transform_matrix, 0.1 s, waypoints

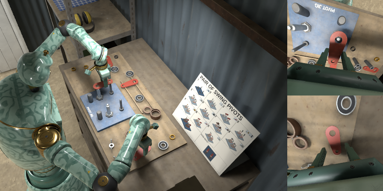R 476 -342 60, -1 0 -100, 32 -95 0, 59. L 456 86 142, 0 0 -100, -4 100 0, 41. Base. Camera 207 -960 1233, 28 59 -75, 90 -44 -1
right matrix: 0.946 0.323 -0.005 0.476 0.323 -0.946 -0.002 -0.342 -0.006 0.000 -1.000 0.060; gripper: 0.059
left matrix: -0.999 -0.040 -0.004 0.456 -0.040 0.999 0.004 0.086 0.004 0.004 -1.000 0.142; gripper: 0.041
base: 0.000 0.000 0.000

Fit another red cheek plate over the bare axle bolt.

right matrix: 0.951 0.309 -0.001 0.476 0.309 -0.951 -0.001 -0.342 -0.002 0.001 -1.000 0.043
left matrix: -0.999 -0.039 -0.005 0.457 -0.039 0.999 0.004 0.086 0.005 0.004 -1.000 0.133; gripper: 0.031
